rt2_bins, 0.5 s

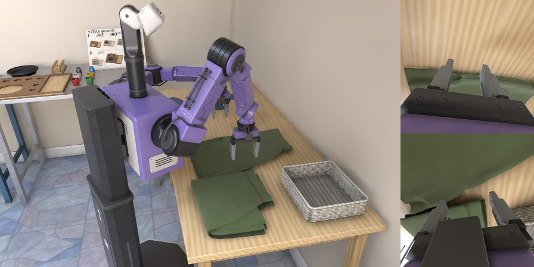R 410 -167 83, 0 0 -100, 92 -39 -1, 87. L 529 164 101, 1 0 -100, 92 -39 1, 55. Base. Camera -351 -1013 815, 47 73 -49, 83 -55 -2

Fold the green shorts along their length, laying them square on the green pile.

0 135 147 118 128 127 128 50 114 78 112 128 128 128 107 128 128 128
